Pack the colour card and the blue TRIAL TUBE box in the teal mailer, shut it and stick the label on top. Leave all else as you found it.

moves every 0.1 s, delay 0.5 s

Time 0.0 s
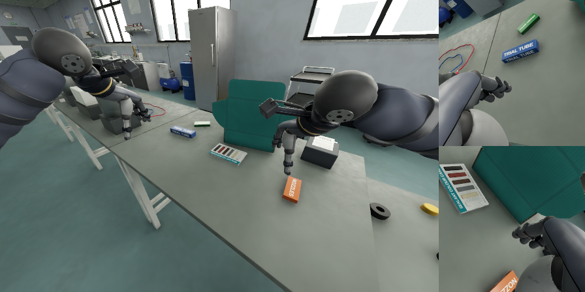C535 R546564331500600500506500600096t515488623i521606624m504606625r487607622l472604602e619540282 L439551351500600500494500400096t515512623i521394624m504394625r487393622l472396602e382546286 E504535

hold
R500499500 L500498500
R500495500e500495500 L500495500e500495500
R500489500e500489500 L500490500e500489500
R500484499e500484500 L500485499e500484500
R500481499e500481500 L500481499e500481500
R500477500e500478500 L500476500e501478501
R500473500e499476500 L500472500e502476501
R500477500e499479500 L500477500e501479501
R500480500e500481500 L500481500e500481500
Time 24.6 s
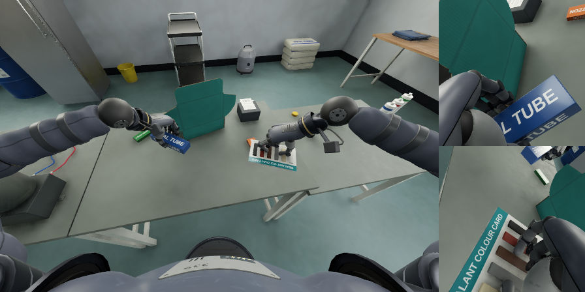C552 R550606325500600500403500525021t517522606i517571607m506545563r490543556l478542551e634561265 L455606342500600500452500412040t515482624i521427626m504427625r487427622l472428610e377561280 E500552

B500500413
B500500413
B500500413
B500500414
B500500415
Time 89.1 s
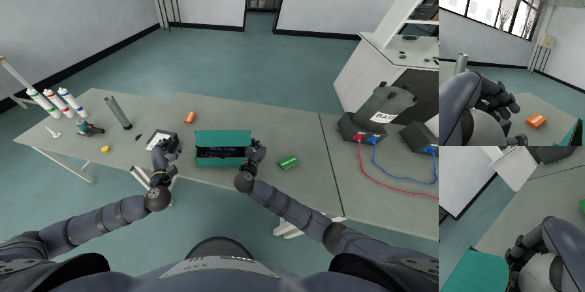C552 R536623355475523594597506525000t515539624i521551624m504553625r487552621l473550610e589623261 L458613340538543582570544444028t514475624i521432625m504431625r487431621l473428609e385603253 E500552

L505491497500510516500
L509492497500510516500t500503500i500497500m500497500r500497500l500497500
L513493498500511515500l500498500
L518494498500511515500t500502500i500498500m500498500r500498500l500498500e499492513
L523495499500511515500
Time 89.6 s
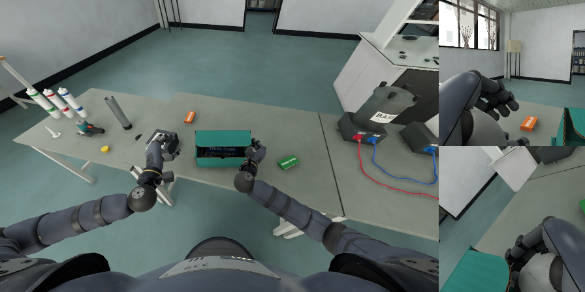C552 R536623355475523594597506525000t515540624i521551624m504553625r487552621l473550610e589623261 L459608337540555574542560432036t515479624i521428625m504427625r487427621l473425609e377592253 E500552

L528496500500511515500t500502500i500498500m500499500r500499500l500499500
L532497501500510516500i500499500m500499500
Rt507533483i499485493 L534498501500510516500i500499500m500499500r500499500l500499500
L537499501499511515500m500499500l500499500e522506534
L539500502500510514500t500501500i500499500m500499500r500499500l500499500e526506536
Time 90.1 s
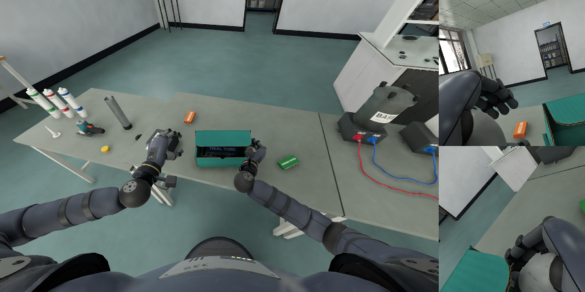C552 R536623355475523594597506525000t515540624i521551624m504553625r487552621l473550610e589623261 L467605336536566566509568428043t515482624i521424625m504424625r487423621l473422609e376587259 E500552

L541502502500507510500e533511535
L542506502500504506500
L540508503500502503500
L535510503
L523513503
